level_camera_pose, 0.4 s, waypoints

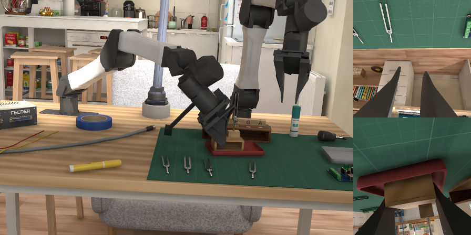R 133 345 1158, 69 72 5, -7 -1 100, 51. L 285 200 1066, -15 87 -47, 95 -1 -32, 30. Camera 371, 1 24 97, 100 -4 0
R533586540569572505493499600051 L571550516485587453595499468030

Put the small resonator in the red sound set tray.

R534586539569572506492499600068
